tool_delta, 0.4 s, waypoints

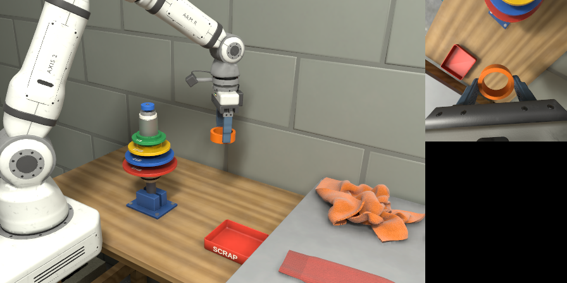R 36 402 1027, -1 100 0, -20 0 98, 65. Camera 643, 1 38 92, 100 -2 0

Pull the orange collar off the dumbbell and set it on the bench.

R423478630500498543490
